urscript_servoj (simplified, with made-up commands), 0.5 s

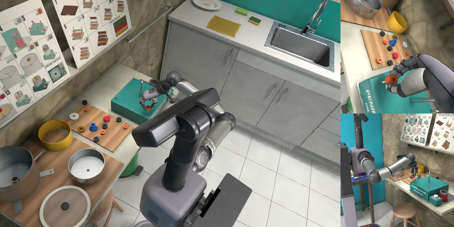R joints 145 102 52 112 -77 -76 -27, 404 -330 140, 0 0 -100, 75 66 0, 16, tips 13 24 105, 20 52 105, 6 53 106, -9 35 49. Torso joints 754. Base. Camera -66 347 1020, 31 -60 -74, -79 -60 16
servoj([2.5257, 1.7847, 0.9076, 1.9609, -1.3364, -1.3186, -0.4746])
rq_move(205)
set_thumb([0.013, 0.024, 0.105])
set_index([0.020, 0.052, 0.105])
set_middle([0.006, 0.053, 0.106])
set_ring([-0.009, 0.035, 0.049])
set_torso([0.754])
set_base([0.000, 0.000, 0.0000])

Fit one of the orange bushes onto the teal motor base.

servoj([2.4774, 1.8215, 0.8454, 1.9744, -1.3802, -1.2303, -0.5174])
rq_move(252)
set_thumb([0.013, 0.031, 0.103])
set_index([0.019, 0.048, 0.104])
set_middle([0.006, 0.049, 0.104])
set_ring([-0.008, 0.035, 0.049])
set_base([0.000, 0.000, 0.0001])
